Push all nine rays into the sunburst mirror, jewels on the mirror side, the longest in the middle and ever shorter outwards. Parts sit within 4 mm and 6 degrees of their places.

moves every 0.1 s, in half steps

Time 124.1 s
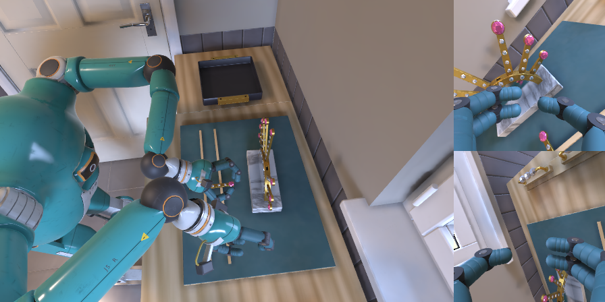C554 R513646296564577492426564519040t500471629i512528631m488528630e422613251 L504679352584554504464562431018t500518629i512483631m488483630e450635424

L468502522478482546500e501500527
L470506524477478547500e502506523
L472508523478474546500
L475508524478470544500
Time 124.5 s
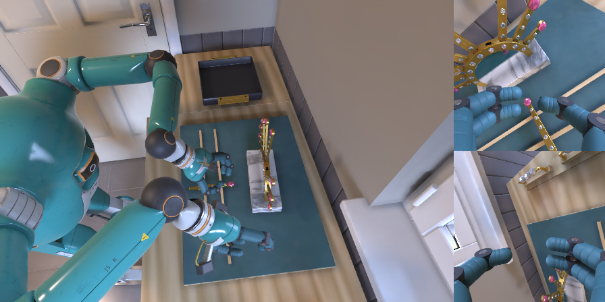C554 R513646296564577491426564519040t500471629i512528631m488528630e422613251 L497680357560580504459535416018t500518629i512483631m488483630e450636429

L477512523480466544500e501504508
L478514523481462543500e500504506
L480516520483458542500e501512502
L480522520486456543500
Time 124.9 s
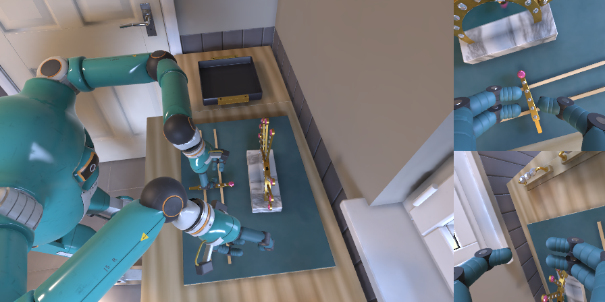C554 R513646296564577491426564519040t500471629i512528631m488528630e422613251 L491684362529596503478510403018t500518629i512483631m488483630e451639431

L485524516490456538500
L488528513494460532500
L493530509498470524500
L496530508499480515500
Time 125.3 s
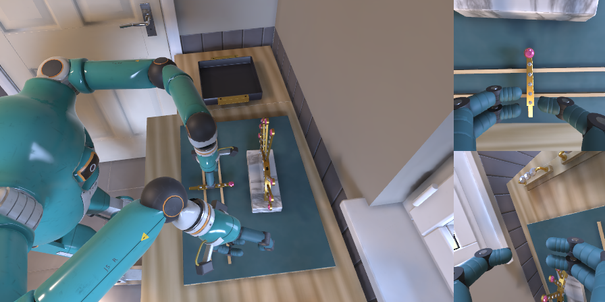C554 R513646296564577491426564519040t500471629i512528631m488528630e422613251 L487690365503600503506503400018t500518629i512483631m488483630e451644429

L497520503498490507500
hold
hold
L501516497
